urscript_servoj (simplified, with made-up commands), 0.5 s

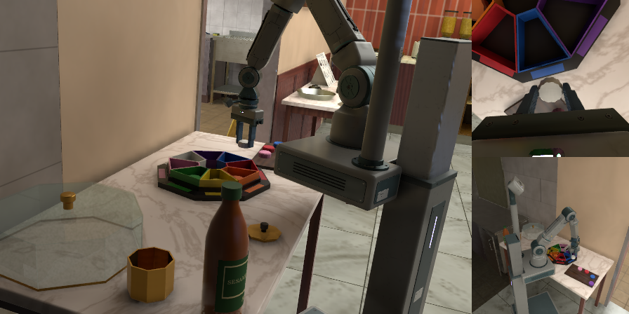R joints 10 38 17 126 -30 21 -56, 456 33 90, -1 0 -100, 100 -2 -1, 46. Torso joints 601. Base. Camera -608 1177 541, 66 -69 -31, -70 -71 8
servoj([0.1756, 0.6562, 0.3012, 2.1960, -0.5306, 0.3661, -0.9853])
rq_move(149)
set_torso([0.601])
set_base([0.000, 0.000, 0.0000])

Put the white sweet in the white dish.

servoj([-0.0573, 0.7414, 0.3495, 1.9996, -0.5140, 0.4898, -0.8947])
rq_move(152)
set_base([0.000, 0.000, -0.0003])
